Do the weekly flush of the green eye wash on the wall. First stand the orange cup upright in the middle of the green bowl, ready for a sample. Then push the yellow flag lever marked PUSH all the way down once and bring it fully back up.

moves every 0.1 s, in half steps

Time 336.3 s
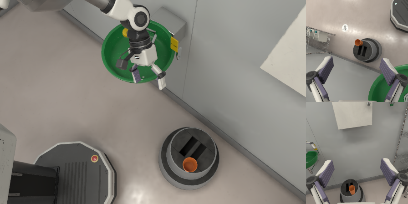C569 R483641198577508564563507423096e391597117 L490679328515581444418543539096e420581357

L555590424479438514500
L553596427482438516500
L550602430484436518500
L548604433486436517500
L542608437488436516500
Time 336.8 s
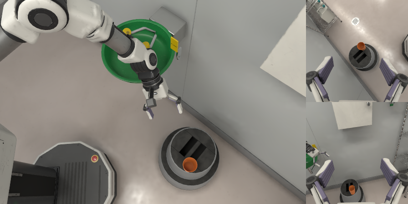C569 R483641198577508564563507423096e391597117 L502703311532578446406530487096e438595339

L541610438489436514500
L540612440487436513500
L541610441484436510500
L540610443480436510500
L542608444477438507500
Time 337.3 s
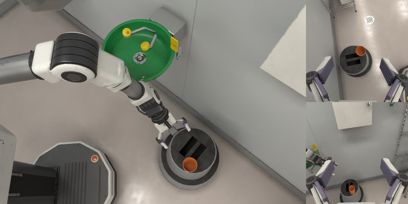C569 R483641198577508564563507423096e391597117 L513730296549576457423515438096e450616319

L537598447476442504500
L530590452476446501500
L520568465480456500500
L511550476486466499500
L507526488491480498500
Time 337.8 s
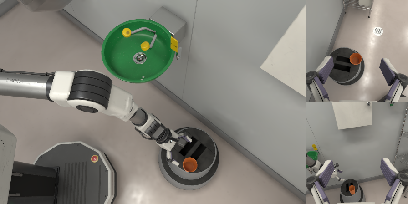C569 R483641198577508564563507423096e391597117 L519748286561571466450501413096e453637308

hold
hold
hold
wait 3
L496496502
hold
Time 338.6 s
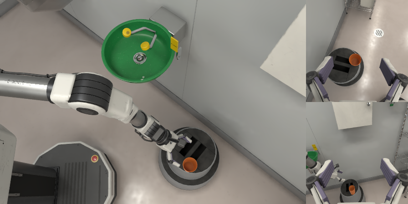C569 R483641198577507564563507423096e391597117 L519749286562571466452500412096e453639307

hold
hold
R496500502
R496504502e505504504 L499504502e500510500
R496514502e505514504 L499516502e500522500
R496526502e503526502 L499528502e500534500
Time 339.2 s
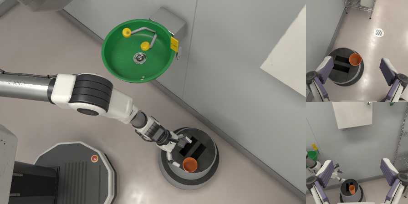C569 R483643198577507564564507423096e391598118 L519751286562571466452500412096e453640307

R497538500e505538504 L497538500e500544500
R497550500e508546503 L499548502e500554500
R497558500e510550503 L497558500e502564501
R496556502e510548503 L498556503e500562503
R496550502e508546503 L498550503e500556500
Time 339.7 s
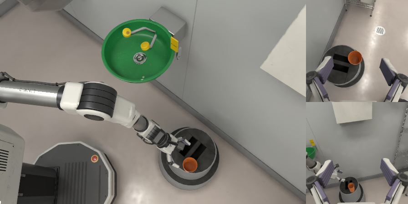C569 R483656198577507564563507423096e392610117 L519764286562571466452500412096e453652307

R496544502e505544504 L499544502e500550500
R494544501e503544502 L497544500e500552500
R496542502e505542504 L497542500e500548500
R496542502e505542504 L497544500e500550500
R496544502e505542504 L499546502e500552500
